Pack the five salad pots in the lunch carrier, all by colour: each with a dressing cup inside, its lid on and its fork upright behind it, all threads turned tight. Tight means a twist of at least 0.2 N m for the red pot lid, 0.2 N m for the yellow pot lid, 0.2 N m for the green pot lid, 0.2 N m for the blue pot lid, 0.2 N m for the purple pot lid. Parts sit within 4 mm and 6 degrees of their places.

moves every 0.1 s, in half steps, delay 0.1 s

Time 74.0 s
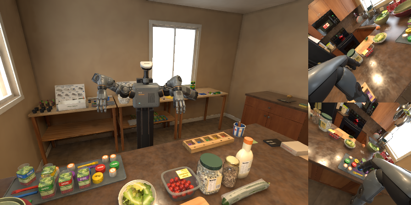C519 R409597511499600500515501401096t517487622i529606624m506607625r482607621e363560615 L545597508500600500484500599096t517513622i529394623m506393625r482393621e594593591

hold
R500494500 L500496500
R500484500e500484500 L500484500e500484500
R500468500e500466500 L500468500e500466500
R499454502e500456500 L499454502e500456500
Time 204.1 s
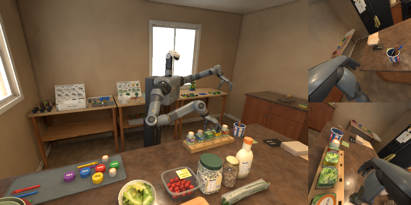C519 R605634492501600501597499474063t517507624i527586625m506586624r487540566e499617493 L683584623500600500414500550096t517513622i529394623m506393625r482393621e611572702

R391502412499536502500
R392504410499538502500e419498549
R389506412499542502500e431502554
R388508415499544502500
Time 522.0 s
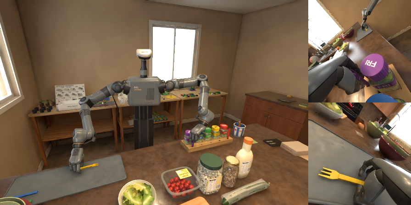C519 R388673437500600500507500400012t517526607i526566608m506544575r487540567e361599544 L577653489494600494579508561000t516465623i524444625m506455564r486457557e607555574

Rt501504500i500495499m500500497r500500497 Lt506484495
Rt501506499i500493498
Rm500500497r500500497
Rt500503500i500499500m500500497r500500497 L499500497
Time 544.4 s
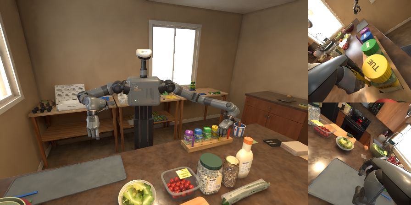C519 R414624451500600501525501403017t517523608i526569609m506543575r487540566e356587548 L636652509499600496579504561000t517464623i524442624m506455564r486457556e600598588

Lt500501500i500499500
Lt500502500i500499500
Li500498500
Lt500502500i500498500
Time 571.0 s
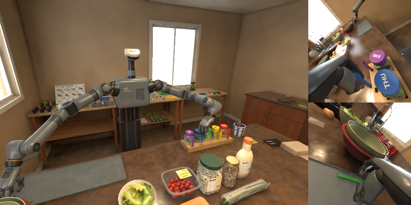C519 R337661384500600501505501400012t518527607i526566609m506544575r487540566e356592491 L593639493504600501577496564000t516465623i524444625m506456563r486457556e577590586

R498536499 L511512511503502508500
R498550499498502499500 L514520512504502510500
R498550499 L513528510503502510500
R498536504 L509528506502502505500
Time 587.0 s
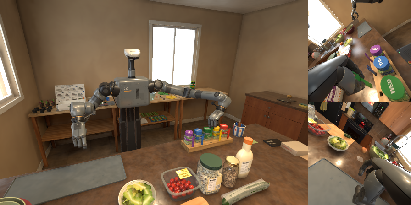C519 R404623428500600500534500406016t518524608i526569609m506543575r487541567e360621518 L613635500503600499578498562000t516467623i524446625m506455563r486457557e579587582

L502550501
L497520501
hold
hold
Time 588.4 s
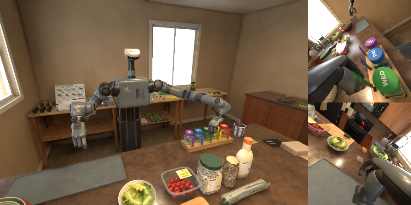C519 R404623428500600500534500406016t518524608i526569609m506543575r487541567e360621518 L614642501504600502578495562000t517467624i524446625m506455563r486457557e578589581

L508520507508502501500
L505518504506502500500
L502510501
L499510497
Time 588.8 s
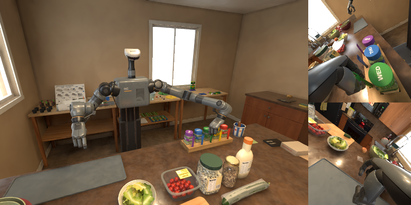C519 R404623428500600500534500406016t518524608i526569609m506543575r487541567e360621518 L615646503503600508579493561000t517467624i524446625m506455563r486457557e578590577

L500514496
L499518497
L500520500
L502516501
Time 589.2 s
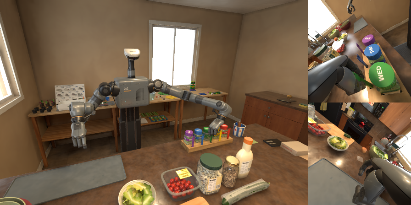C519 R404623428500600500534500406016t518524608i526569609m506543575r487541567e360621518 L615648502503600508579493561001t517468624i524447625m506455563r486457557e578591576

hold
Li499515494
hold
L500504500
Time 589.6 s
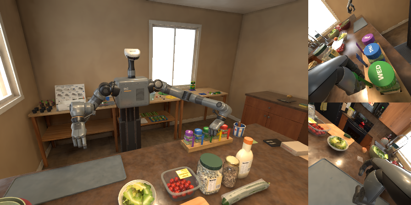C519 R404623428500600500534500406016t518524608i526569609m506543575r487541567e360621518 L615648502503600508579493561001t517468624i524446625m506455563r486457557e578591575

L491488494
L484472491
L488474493
hold
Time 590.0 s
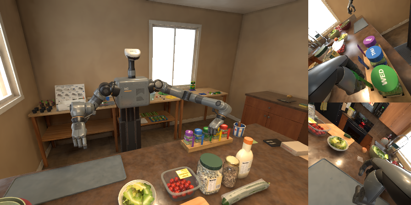C519 R404623428500600500534500406016t518524608i526569609m506543575r487541567e360621518 L613644500503600508579493561001t518467624i524446625m506455563r486457557e578590577

hold
hold
L505502504494500504500
L510502508487500505500
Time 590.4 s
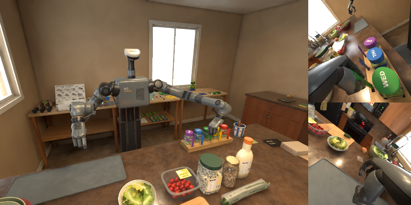C519 R404623428500600500534500406016t518524608i526569609m506543575r487541567e360621518 L613644500502600506579494561001t518467624i524446625m506455563r486457557e578590577

L512504513484500508500
L513506516484502508500
L512508513486502507500
L508508507490500504500
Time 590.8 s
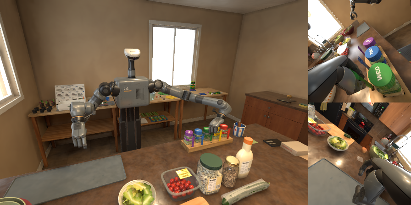C519 R404623428500600500534500406016t518524608i526569609m506543575r487541567e360621518 L615645503497600494579506561001t518467624i524446625m506455563r486457557e577592579

L504506502495500502500t503483494i499517492
hold
hold
hold
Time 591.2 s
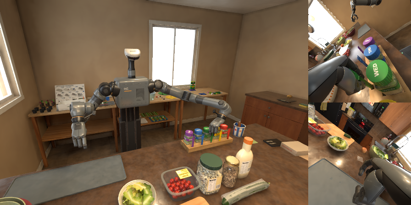C519 R404623428500600500534500406016t518524608i526569609m506543575r487541567e360621518 L616646503496600492579508560000t516467624i524446625m506455563r486457557e577592580

L499502502
L497504501
L497508497
L498510495
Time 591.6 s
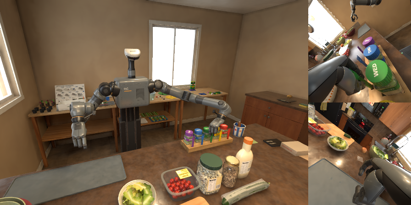C519 R404623428500600500534500406016t518524608i526569609m506543575r487541567e360621518 L615647503496600492579508560000t516467624i524446625m506455563r486457557e577592580

L499512497
L500510500
L500506500
L500502500
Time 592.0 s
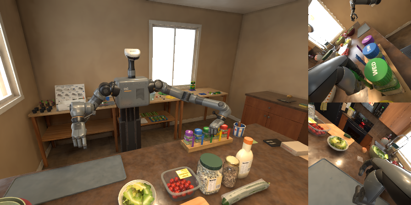C519 R404623428500600500534500406016t518524608i526569609m506543575r487541567e360621518 L615649503496600492579508560000t516467624i524446625m506455563r486457557e577593579

hold
hold
L500512500e499498502
L501524503
L501528503
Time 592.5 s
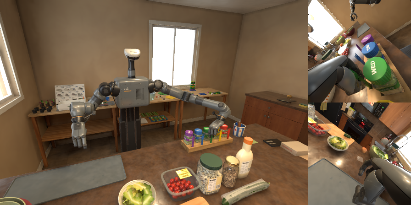C519 R404623428500600500534500406016t518524608i526569609m506543575r487541567e360621518 L615651503496600492579508560000t516467624i524446625m506455563r486457557e577593579

L498522499
L498512499
L500504500
hold
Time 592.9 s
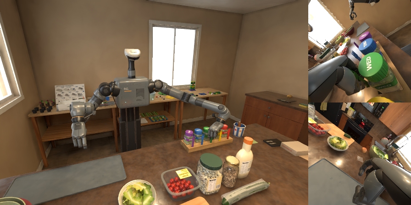C519 R404623428500600500534500406016t518524608i526569609m506543575r487541567e360622518 L615654503496600492579508560000t516467624i524446625m506455563r486457557e576595578

hold
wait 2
Lt502491498i499508497
Lt500501500i500501500
Li500499500
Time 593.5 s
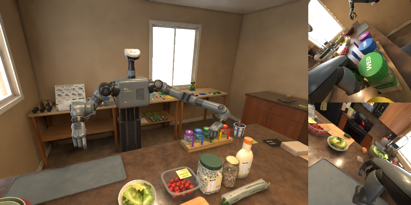C519 R404623428500600500534500406016t518524608i526569609m506543575r487541567e360622518 L615654503496600492579508560001t516468624i524445625m506455563r486457557e576595578

Lt500502500i500499500
Lt500502500i500498500
Lt500502500i500498500
Lt501507499i501489499m500501504r500501504
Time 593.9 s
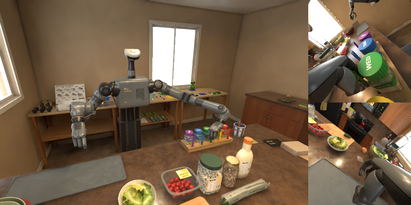C519 R404623428500600500534500406016t518524608i526569609m506543575r487541567e360622518 L615655503496600492579508560005t516470624i524443625m506455563r486457557e576595578

Lt501512500i502485500m500500506r500502506
Lt500509500i501487500m500500506r500502507
Lt500504500m500500506r500501505
Lm500500505r500500504
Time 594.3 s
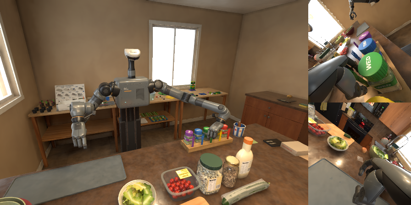C519 R404623428500600500534500406016t518524608i526569609m506543575r487541567e360622518 L615655503496600492579508560022t517480624i526429625m506455570r487460564e576595578

Lm500501504
hold
Lm500500502r500500501
L502492501m500500501
L504476502
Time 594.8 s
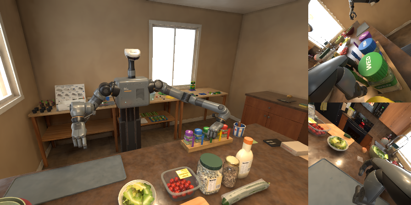C519 R404623428500600500534500406016t518524608i526569609m506543575r487541567e360622518 L615655503496600492579508560021t517480623i526428625m506456574r487459566e576595578

L504456502
L503436503
L504416500
L508400497501500498500
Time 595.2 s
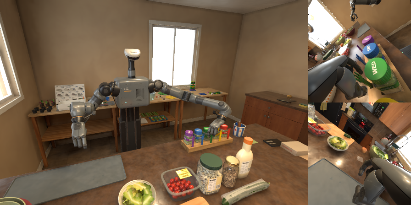C519 R404623428500600500534500406016t518524608i526569609m506543575r487541567e360622518 L616646503496600492579508560021t517480623i526428625m506456575r487459567e577592579

L522390489505498498500
L542390482510496496500
L552404478510494496500
L546426478509496495500
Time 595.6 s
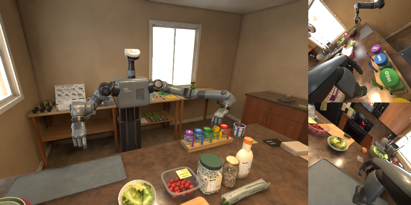C519 R404623428500600500534500406016t518524608i526569609m506543575r487541567e360622518 L623621501499600496578503562021t517480623i526428625m506456575r487459567e580580570

L529452486506498496500
L513478495
hold
L501500503500500500500
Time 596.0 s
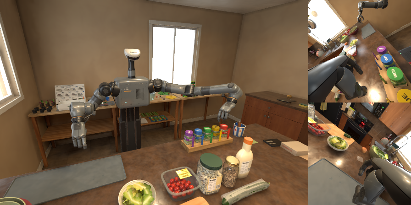C519 R404623428500600501534500406016t518524608i526569609m506543575r487541567e360622518 L628612498500600500577500564021t517480623i526428625m506456575r487459567e580575563

hold
hold
L499500497
hold
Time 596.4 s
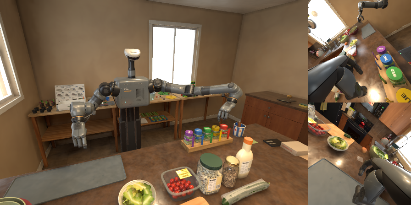C519 R404623428500600500534500406016t518524608i526569609m506543575r487541567e360622518 L628612499500600500577500564021t517480623i526428625m506456575r487459567e580575563

hold
hold
hold
hold
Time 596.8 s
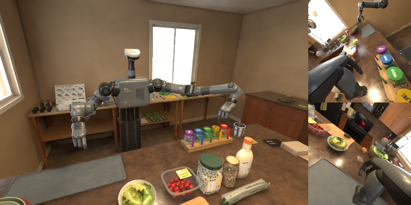C519 R404623428500600500534500406016t518524608i526569609m506543575r487541567e360622518 L628612499500600500577500564021t517480623i526428625m506456575r487459567e580575563

hold
hold
hold
hold
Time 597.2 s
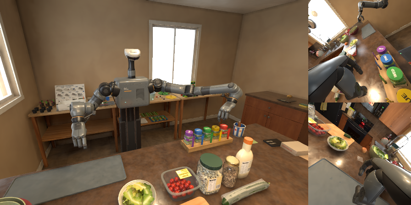C519 R404623428500600500534500406016t518524608i526569609m506543575r487541567e360622518 L628612499500600500577500564021t517480623i526428625m506456575r487459567e580575563

done
